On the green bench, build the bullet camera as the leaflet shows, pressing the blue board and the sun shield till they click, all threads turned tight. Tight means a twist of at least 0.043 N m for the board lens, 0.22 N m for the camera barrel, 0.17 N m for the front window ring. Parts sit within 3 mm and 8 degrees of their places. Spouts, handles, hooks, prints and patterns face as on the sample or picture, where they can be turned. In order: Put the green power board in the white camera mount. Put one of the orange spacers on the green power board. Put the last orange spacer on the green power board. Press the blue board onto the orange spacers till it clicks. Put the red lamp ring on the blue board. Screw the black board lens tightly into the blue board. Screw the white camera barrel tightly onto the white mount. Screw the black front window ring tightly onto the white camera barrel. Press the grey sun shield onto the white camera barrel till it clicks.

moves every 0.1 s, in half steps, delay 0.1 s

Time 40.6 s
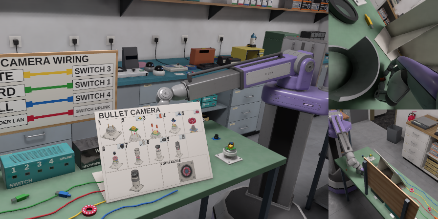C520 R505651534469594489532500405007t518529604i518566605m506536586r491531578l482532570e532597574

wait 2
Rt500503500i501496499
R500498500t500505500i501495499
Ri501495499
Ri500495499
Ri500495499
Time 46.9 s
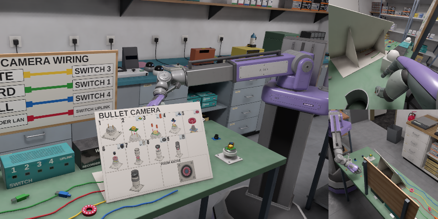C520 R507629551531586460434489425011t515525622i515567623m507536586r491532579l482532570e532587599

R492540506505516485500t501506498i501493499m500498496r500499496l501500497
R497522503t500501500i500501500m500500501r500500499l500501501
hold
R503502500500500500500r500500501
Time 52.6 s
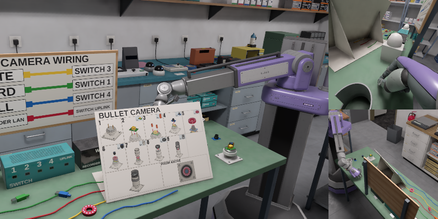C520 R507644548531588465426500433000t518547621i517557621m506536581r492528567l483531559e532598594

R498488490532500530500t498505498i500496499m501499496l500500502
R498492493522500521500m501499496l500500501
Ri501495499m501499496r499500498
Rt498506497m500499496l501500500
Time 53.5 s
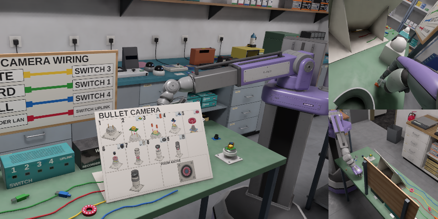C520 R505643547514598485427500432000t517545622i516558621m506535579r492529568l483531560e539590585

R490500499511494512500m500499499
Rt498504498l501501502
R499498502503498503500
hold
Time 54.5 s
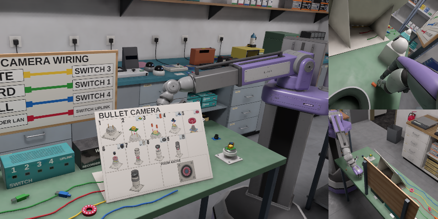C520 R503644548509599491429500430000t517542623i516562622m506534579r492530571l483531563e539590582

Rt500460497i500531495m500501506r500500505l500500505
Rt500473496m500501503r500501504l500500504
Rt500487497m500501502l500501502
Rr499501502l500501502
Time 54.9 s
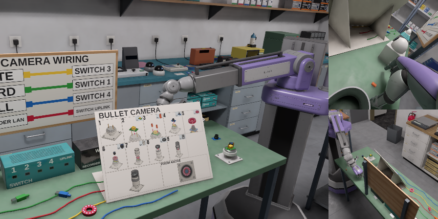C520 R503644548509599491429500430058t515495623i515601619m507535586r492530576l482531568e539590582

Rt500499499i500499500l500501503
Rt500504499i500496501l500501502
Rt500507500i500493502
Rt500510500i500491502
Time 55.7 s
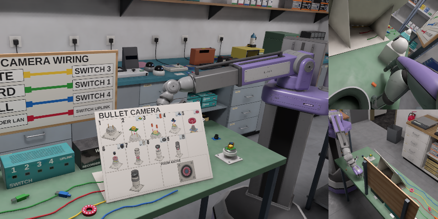C520 R503644548509599491429500430043t515504621i515589620m506536587r491532579l482532570e539590582

Rt500509489i501490490
Rt501509493i501490495
Rt501509495i501490498
Rt501510497
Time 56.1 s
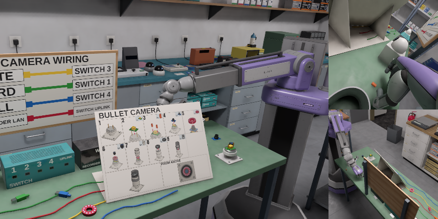C520 R503644548509599491429500430023t516517607i516575606m506536587r491532579l482532570e539590582

Rt501510499i501495500
Rt501503500i501495500
Rt500501500
Rt500500499
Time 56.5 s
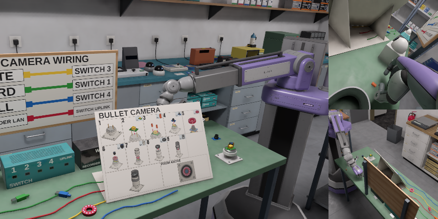C520 R503644548509599491429500430008t517528604i518567605m506536587r491532579l482532570e539590582

Rt500503500
Rt500500499i500498499r500500499
Rt500499500i499500500
Rt500499500i500499500
Rt500503499i500497499m500500499r500499498l501500499
Rt501505499i501496498m500498496r501499496l501499496
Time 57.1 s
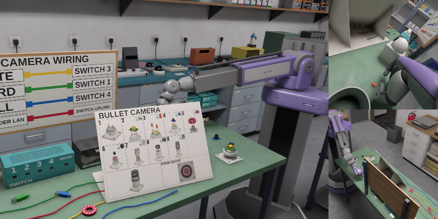C520 R503644548509599491429500430007t517528604i518565605m506536587r491532579l482532570e539590582

Rt500502500i500501500m500500501r500500499l500500501
Rr500500501
R503500500
R508506499
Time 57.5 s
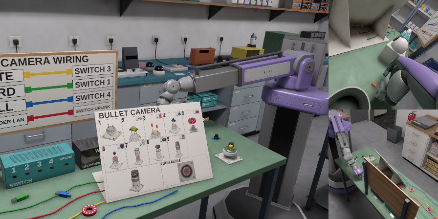C520 R503644548509599491429500430003t517531604i518564604m507536586r491531578l482532569e539590582

R516512500
R520518501
R517520501
R513524500
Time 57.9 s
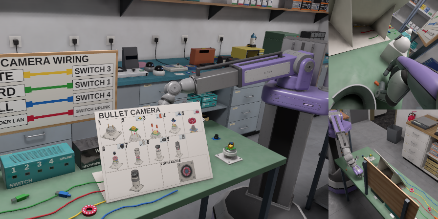C520 R505646548508599491429500430004t517531604i518564605m507536587r491531578l482532570e541592582

R506520500
R503512500
hold
hold
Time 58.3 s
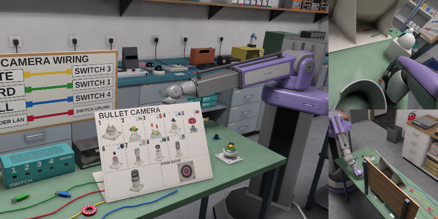C520 R507650548509599491429500430004t517531604i518564605m507536587r491531578l482532570e543595582

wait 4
R502502501500502500500
R500508503500504500500
R502512501500506500500
R502510501
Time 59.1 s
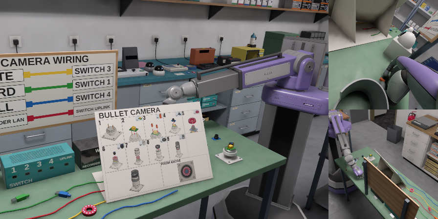C520 R507651548508599491428500430004t517531604i518564605m507536587r491531578l482532570e543596582

R502506501
R500502500500502500500
hold
hold
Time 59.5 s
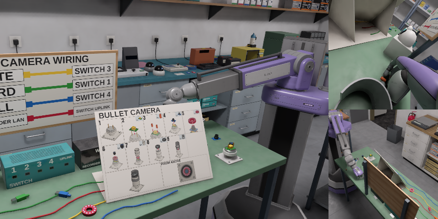C520 R507652548508599491426500432004t517531604i518564604m507536587r491531578l482532570e543597582

R502500501i499501501
Rt500503500i500497500
Rt500505500i500496500
hold
Ri500496499
Ri501496499
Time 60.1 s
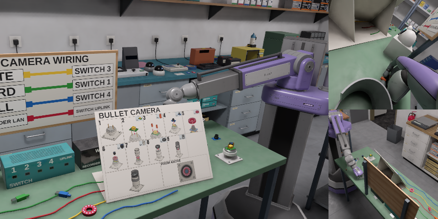C520 R507652548508599491426500432000t517535603i519561604m507536587r491531578l482532570e543597582

Rt500502500i501496499
Rt500503500i501496499
Rt500501500i499500500
Rt500501499i500498499m500500498r500500498l501500499
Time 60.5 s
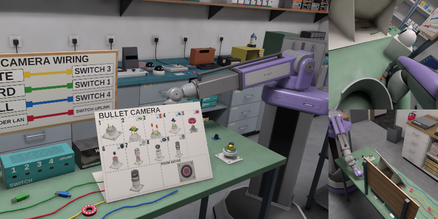C520 R507652548508599491426500432000t517537603i520556603m507536587r491531578l482532570e543597582

Rt501502498i501497498m500498496r500499496l502499496
Rm500498496r500499496
Rt500503499i500496498m500498496r500499496l502499496
Ri500496498m500498496r500499496l501499496
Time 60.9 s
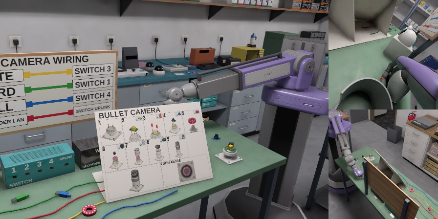C520 R507652548508599491426500432000t518538603i520556603m507535584r491531576l483531567e543597582

Rm500498496r500499496
Rm500499496r500499496l501500497
Rm500499496r500499496
hold
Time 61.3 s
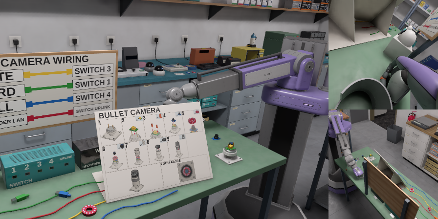C520 R507652548508599491426500432000t518538603i519555603m507532579r492529572l483530562e543597582

Rm500500497r500499496l500501498
R500498500
R500494500
R500490500m500500497r500500497
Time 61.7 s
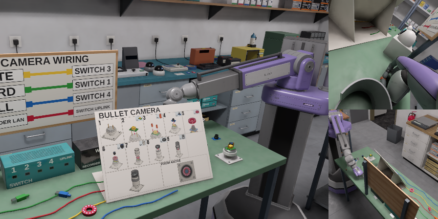C520 R507652548508599491426500432000t518538603i519555603m507532575r492528568l483531559e543597582

R502488501
R502484501t500504498r500501498
R502480501
R502476501
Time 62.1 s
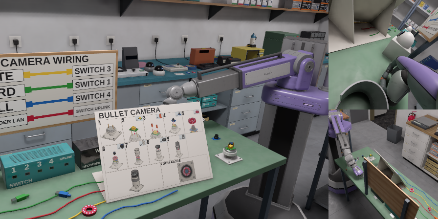C520 R507649548508599491426500432000t517538604i519555602m507532573r492529567l483531559e543595582

R502478501
R500484500
hold
hold
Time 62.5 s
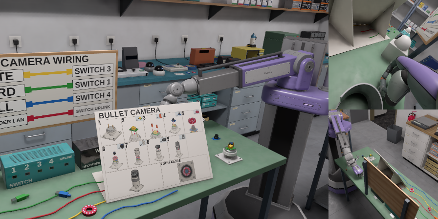C520 R507646548508599491426500432000t517538604i519555602m507532573r492529567l483531559e544592582

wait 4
R502482501
R503464500502500501500
R514442496506502502500
R528432489514506502500
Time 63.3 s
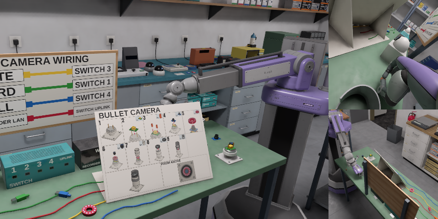C520 R507643548508599491426500432000t517538604i519555602m507532573r492529567l483531559e544589582

R555442479529510506500
R574462469539516510500
R589478463546518513500t501505497i501497500r500500498
R589484463548518515500
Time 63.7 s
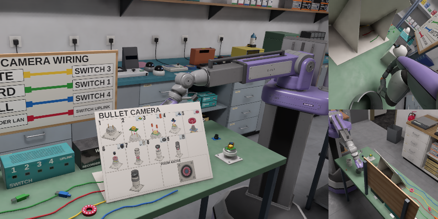C520 R515633545505600507422508438000t517538604i519555602m507532573r492529567l483531559e555578572

R591490464549518516500
R591492464551518517500
R588494465550518519500i500496497
R589494463548518520500
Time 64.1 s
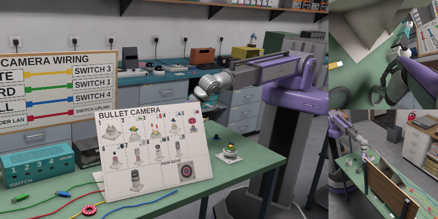C520 R532631539498593537414517452000t518539603i520555604m507532572r492529566l483531559e575576552

R591496464547516522500
R591498464547514522500
R590498466546514523500
R590500466547514525500
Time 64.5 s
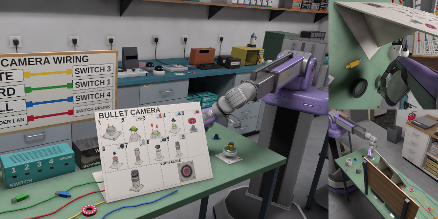C520 R549629533491576564407517467000t518539603i519555604m507532572r492529566l483531559e593581532

R590502466547512525500
R590504466546510526500
R583508471543510524500
R575510474539508522500
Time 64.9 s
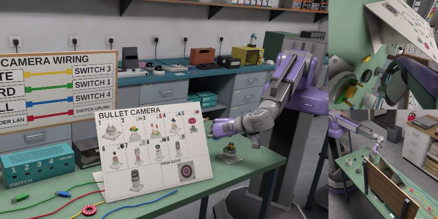C520 R565628527485551584403508478000t518539603i519555604m507532572r492529566l483531559e611592514

R551514483528506516500
R532514490518504510500
R513510498
hold
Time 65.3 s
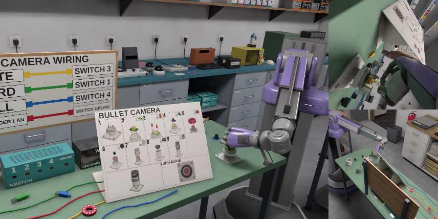C520 R576630523484532593401499483000t518539603i519555604m507532572r492529566l483531559e621603505

hold
hold
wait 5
R497500503
hold
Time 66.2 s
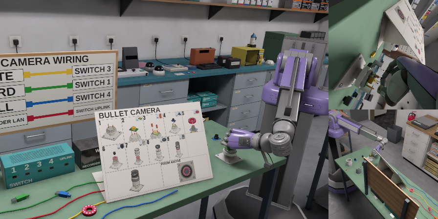C520 R577630523484531594401500483000t518539603i519555604m507532572r492529566l483531559e621604504

hold
hold
R500500503496500499500
R500500500491498498500
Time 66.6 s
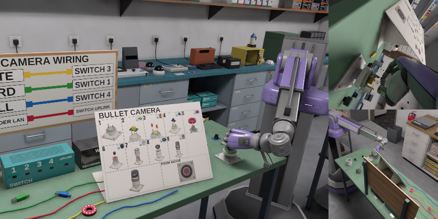C520 R576630523484531594401500484000t518539603i519555604m507532572r492529566l483531559e621604504

R500502500
R501502498496500499500
hold
hold
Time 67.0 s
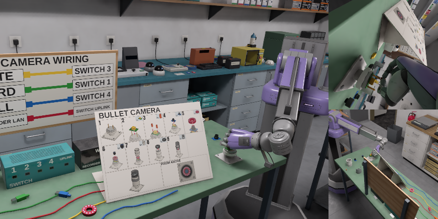C520 R577631522484535592401500483000t518539603i519555604m507532572r492529566l483531559e621603505

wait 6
R500500503
R500502503
R499504502
hold
R499502502
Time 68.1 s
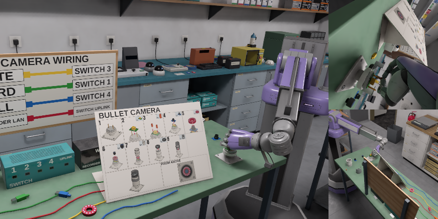C520 R577632522484535592401500483000t518539604i519555604m507532572r492529566l483531559e621604504

R500504503
hold
R500502503
hold
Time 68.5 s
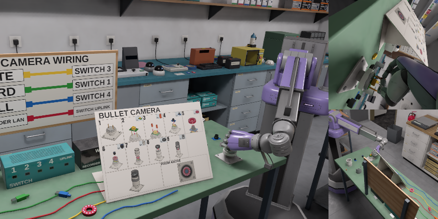C520 R577633522484535592401500483000t518539604i519555604m507532572r492529566l483531559e621604504

hold
hold
hold
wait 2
R499504502500506500500
